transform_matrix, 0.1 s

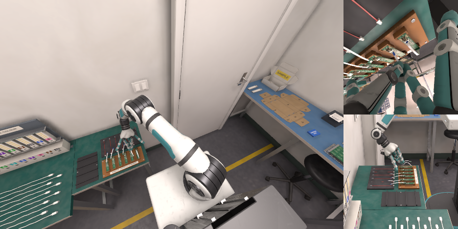R 477 288 878, -66 12 -75, -75 0 66, 0, tips 0 -5 150, 99 -32 140, 6 5 151, -6 5 151, -99 -32 140. Base. Camera 13 158 1731, 58 -26 -77, -40 -92 0
matrix: -0.076 -0.751 -0.656 0.477 -0.993 -0.002 0.117 0.288 -0.089 0.660 -0.746 0.878; gripper: 0.000; thumb: 0.000 -0.005 0.150; index: 0.099 -0.032 0.140; middle: 0.006 0.005 0.151; ring: -0.006 0.005 0.151; little: -0.099 -0.032 0.140
base: 0.000 0.000 0.000

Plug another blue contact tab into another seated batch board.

matrix: -0.080 -0.750 -0.657 0.475 -0.993 0.004 0.117 0.292 -0.085 0.662 -0.745 0.874; thumb: 0.000 0.005 0.145; index: 0.104 -0.033 0.137; middle: -0.002 -0.002 0.147; ring: 0.001 -0.001 0.147; little: -0.104 -0.034 0.137
